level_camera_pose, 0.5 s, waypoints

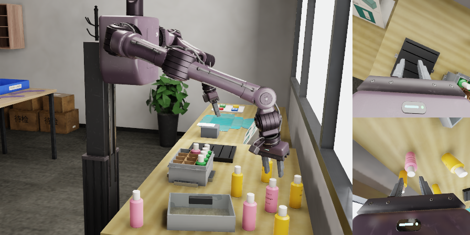R 348 475 1253, 24 94 25, -73 0 68, 42. L 219 416 1911, 34 94 2, 9 -1 -100, 35. Base. Camera 624, 0 23 97, 100 -2 0
R587619563524594525427500568042 L555604728534594502509499400035 B500500500

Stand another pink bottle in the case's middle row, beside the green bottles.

R587624564523594525427500569042
